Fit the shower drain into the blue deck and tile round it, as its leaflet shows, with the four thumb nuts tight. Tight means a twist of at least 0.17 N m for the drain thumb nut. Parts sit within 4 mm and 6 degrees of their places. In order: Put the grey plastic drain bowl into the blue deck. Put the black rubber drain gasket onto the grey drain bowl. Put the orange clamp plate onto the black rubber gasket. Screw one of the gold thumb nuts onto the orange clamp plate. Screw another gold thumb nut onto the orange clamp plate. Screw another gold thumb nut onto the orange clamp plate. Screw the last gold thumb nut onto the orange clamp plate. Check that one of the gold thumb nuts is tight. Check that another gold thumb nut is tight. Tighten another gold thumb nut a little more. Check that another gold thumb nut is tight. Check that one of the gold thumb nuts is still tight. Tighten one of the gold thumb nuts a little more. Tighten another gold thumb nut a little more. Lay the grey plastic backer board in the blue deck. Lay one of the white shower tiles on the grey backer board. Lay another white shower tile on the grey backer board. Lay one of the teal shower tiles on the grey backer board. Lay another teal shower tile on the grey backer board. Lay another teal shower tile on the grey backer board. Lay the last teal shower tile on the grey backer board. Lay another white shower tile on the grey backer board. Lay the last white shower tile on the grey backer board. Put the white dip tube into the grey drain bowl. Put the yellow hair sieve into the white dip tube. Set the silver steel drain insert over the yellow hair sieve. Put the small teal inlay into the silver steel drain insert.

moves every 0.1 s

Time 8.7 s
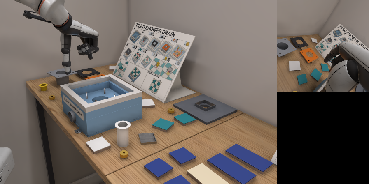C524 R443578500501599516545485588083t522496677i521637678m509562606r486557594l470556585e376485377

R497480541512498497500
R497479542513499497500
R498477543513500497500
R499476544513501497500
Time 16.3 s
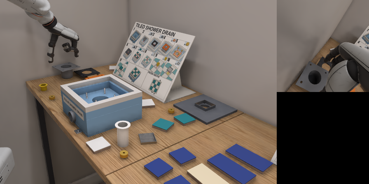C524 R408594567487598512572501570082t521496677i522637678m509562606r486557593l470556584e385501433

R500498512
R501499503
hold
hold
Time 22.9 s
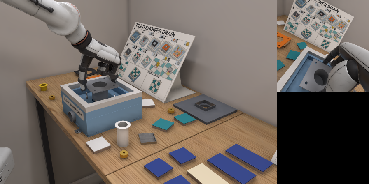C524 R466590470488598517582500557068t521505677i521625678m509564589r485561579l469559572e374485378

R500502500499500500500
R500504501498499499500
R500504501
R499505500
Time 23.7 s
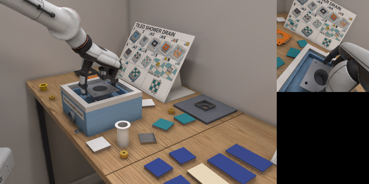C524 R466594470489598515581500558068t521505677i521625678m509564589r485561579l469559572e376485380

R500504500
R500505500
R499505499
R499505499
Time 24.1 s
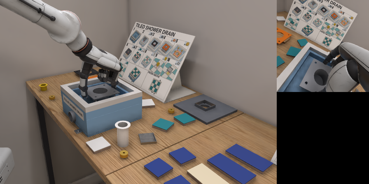C524 R466596470489598515581500558068t521505677i521625678m509564589r485561579l469559572e377485380

R500505500
R500505500
R500505500
R499505500
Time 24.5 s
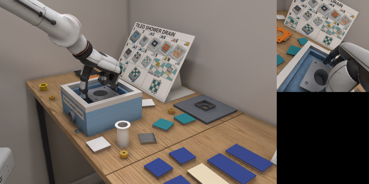C524 R466599470489598515581500558068t521505677i521625678m509564589r485561579l469559572e378485381

R499504500
R500504500
R500504499
R500503499
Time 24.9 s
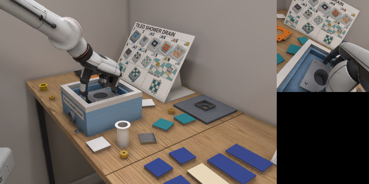C524 R466601470489598515581500558068t521505677i521625678m509564589r485561579l469559572e379485382

hold
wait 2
R499500500t500508500i500492500
Rt500501500i500499500
Rt500499500i500501500
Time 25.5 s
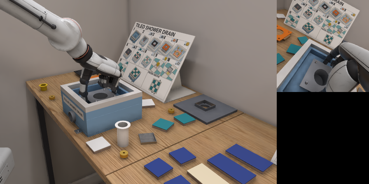C524 R466601470489598515581500558069t521504677i521626678m509564589r485561579l469559572e379485382

R500499500t500499500i500502500
Rt500498500i500502500
Rt500498500i500502500
Ri500503500m500499505r500498503l501498503
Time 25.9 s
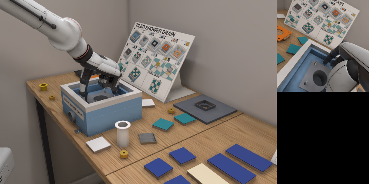C524 R466601470489598515581500558073t521502677i521629678m509564589r485561579l469559572e379485382

Rm500499508r500499505l500498505
Rm500499508r501496506l501497508
Rm500500509r500498508l501498507
Rm500500508r500500506l501500504
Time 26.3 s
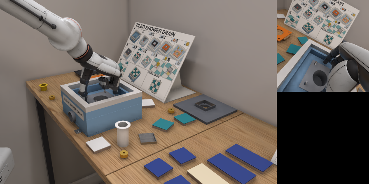C524 R466601470489598515581500558074t521501677i521630678m509562600r486557588l469556581e379485382

Rm500500507r500501505l500500502
Rr500500503l500500503
Rr500500503
Rr500499502
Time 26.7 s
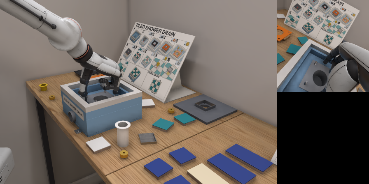C524 R466601470489598515581500558074t521501677i521630678m509562605r486558592l469556583e379485382

R500494500t500495500i500506500r500499502
R500485500t500494500i500507500
R498473507
R494464520499500500500l501499501
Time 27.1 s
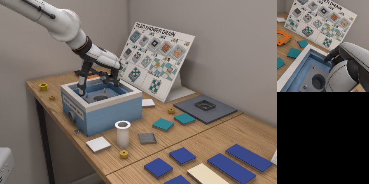C524 R465595471489598516582500558083t521496677i521637678m509562605r486557594l469556584e377485380

R490469533
R487481546
R485495552
R484501553500499500500
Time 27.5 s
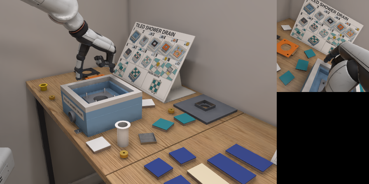C524 R459586492489598513582501558083t521495677i521637678m509562605r486557594l470555585e380485383

R484502554500499499500
R485503553
R484503554
R484503552501499500500
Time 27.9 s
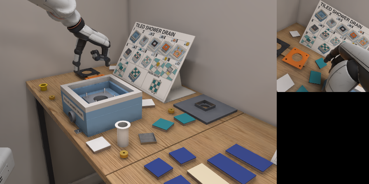C524 R453588512490599512581501558083t521495677i521637678m509562605r486557594l470555585e387487397

R485502552501499499500
R485503552
R485503552
R485503552500499499500
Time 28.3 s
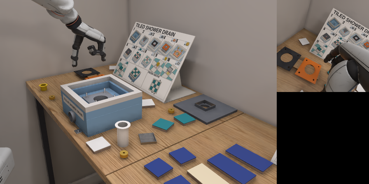C524 R445589538491599511581501559083t521495677i521637678m509562605r486557594l470555585e391492413

R485502551
R485502552
R485503551
R485504551501500499500
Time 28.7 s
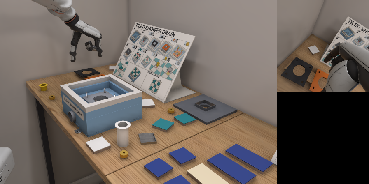C524 R438591561491599510581501559083t521495677i521637678m509562605r486557594l470555585e393501430

R486510550
R488519545
R491525533501499500500
R495525517
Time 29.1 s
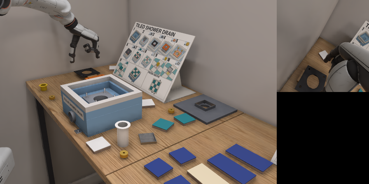C524 R432600578492599509580501560083t521495677i521637678m509562605r486557594l470555585e393515447

R499518505
hold
hold
hold
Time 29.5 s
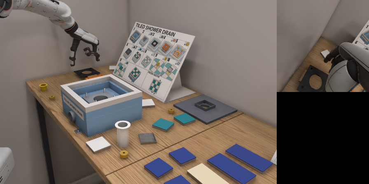C524 R432603578492599510580500560083t521495677i521637678m509562605r486557594l470555585e393517448

R500500499
hold
hold
R501499498
hold
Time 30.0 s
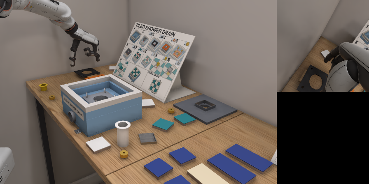C524 R432604578492599510580500560083t521495677i521637678m509562605r486557594l470555585e393516448

hold
hold
R500507499
R500515499
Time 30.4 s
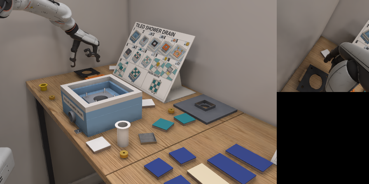C524 R433606578492599510580500560083t521495677i521637678m509562605r486557594l470555585e393517449

R500523498
R500524498500500499500
R500522499
R499516500
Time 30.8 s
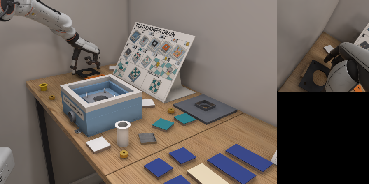C524 R433615578493599510580500560083t521495677i521637678m509562605r486557594l470555585e394519451

R499509499
hold
hold
hold
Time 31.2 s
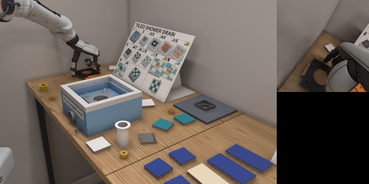C524 R433617578493599510580500560083t521495677i521637678m509562605r486557594l470555585e394520451

Rt500503500i500497500
Rt500508500i500492500
Rt500512500i500488500
Rt500512500i500489500
Rt500503500i500497500r500500499l500500499
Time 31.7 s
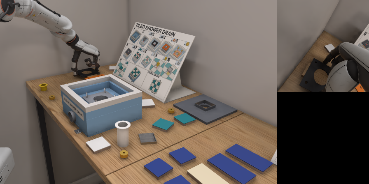C524 R433617578493599510580500560068t521505677i521627678m509562605r486557594l470555585e394520451

Rt501507501i501493501m500500497r500501496l500501497
Rt501513501i501487501m500500495r500500496l501501496
Rt500515501i501485501r500500496l501501496
R500499499t500515500i501485500m500500495r500500496l501501496
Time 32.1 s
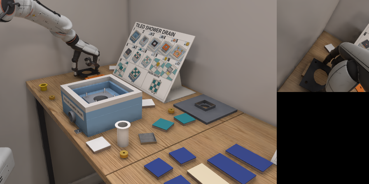C524 R433617578493599510580500560067t521506677i521626678m509562600r486557590l470556580e394520451

Rm500500496r500500496
Rm500500496r500501496l501501497
Rm500500496r500501496l500501497
Rm500500496r500501496l500501497
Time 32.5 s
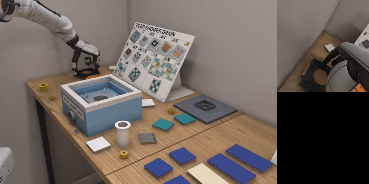C524 R433617578493599510580500560067t521506677i522626678m509562595r486558585l470558576e394520451

Rm500500496r499501496l500501497
Rm500500496r499501496l500501497
R500497499
R500488499m500501497r500502498l500501498
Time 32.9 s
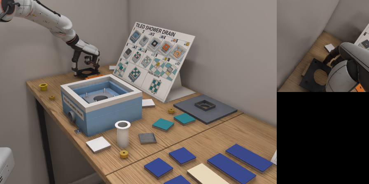C524 R433617578493599510580500560067t521506677i522626678m509563590r486558580l469559573e394520451

R501477496
R504466484500501500500
R508462469t501515500m500501500r499502499
R511468457
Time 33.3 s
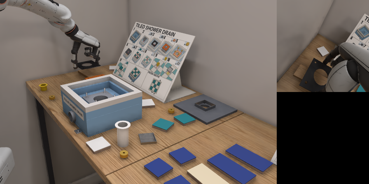C524 R436603569493599511581499559068t521506677i522626678m509564589r486561579l469560572e393511444

R513478450
R514485447
R514487446
R514488445
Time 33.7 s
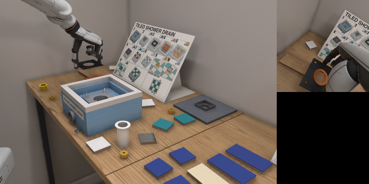C524 R442596547493599511581499559068t521506677i522626678m509564589r485561579l469560572e393498426

R515487445
R515487445
R515488445499501501500
R514488445
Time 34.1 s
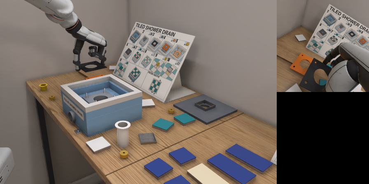C524 R449591524493599512581499558068t521506677i522626678m509564589r485561579l469560572e390490408

R514487445
R514487445
R515488445
R515488445
